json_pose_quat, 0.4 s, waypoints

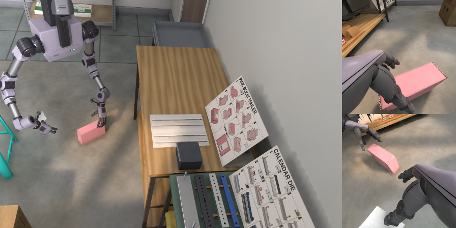R 205 -258 246, -62 39 -69, 78 44 -45, 96, tips 16 -8 123, 26 106 124, 5 106 125, -11 40 66, -27 38 59. L 304 74 184, -17 -47 -86, -99 5 16, 96, tips 15 13 123, 26 -106 124, 5 -106 125, -16 -107 122, -40 -102 103. Base. Camera 1719 -627 2039, -45 51 -73, 63 76 14
{"right": {"position": [0.205, -0.258, 0.246], "rotation": [0.396, -0.529, -0.751, 0.022], "gripper": 0.096, "thumb": [0.016, -0.008, 0.123], "index": [0.026, 0.106, 0.124], "middle": [0.005, 0.106, 0.125], "ring": [-0.011, 0.040, 0.066], "little": [-0.027, 0.038, 0.059]}, "left": {"position": [0.304, 0.074, 0.184], "rotation": [0.234, 0.678, -0.687, 0.113], "gripper": 0.096, "thumb": [0.015, 0.013, 0.123], "index": [0.026, -0.106, 0.124], "middle": [0.005, -0.106, 0.125], "ring": [-0.016, -0.107, 0.122], "little": [-0.040, -0.102, 0.103]}, "base": [0.000, 0.000, 0.000]}

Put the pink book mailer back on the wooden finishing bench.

{"right": {"position": [0.196, -0.275, 0.262], "rotation": [0.396, -0.526, -0.753, 0.024], "thumb": [0.015, -0.008, 0.123], "index": [0.025, 0.105, 0.124], "ring": [-0.012, 0.040, 0.065]}, "left": {"position": [0.303, 0.056, 0.163], "rotation": [0.206, 0.698, -0.675, 0.122], "little": [-0.040, -0.102, 0.104]}}
